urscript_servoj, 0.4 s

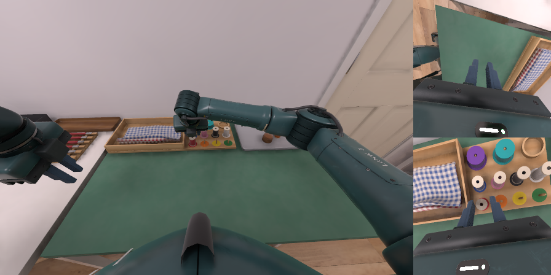R joints 82 9 -83 87 -127 87 74, 547 34 80, 50 1 -86, 5 -100 1, 34. L joints 98 84 -79 136 -82 98 -37, 317 312 152, 15 0 -99, 99 0 15, 18. Torso joints 281. Base. Camera 113 -4 437, 75 -3 -66, -4 -100 0
servoj([1.4334, 0.1520, -1.4535, 1.5162, -2.2250, 1.5259, 1.2884]) # right
rq_move(177) # right
servoj([1.7178, 1.4726, -1.3801, 2.3814, -1.4328, 1.7019, -0.6526]) # left
rq_move(213) # left
set_torso([0.281])
set_base([0.000, 0.000, 0.0000])

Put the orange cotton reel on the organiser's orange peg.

servoj([1.4458, 0.3378, -1.4449, 1.6500, -2.1889, 1.5092, 1.2479]) # right
servoj([1.7161, 1.4735, -1.3815, 2.3827, -1.4352, 1.6997, -0.6525]) # left
set_torso([0.282])
set_base([0.000, 0.000, -0.0001])
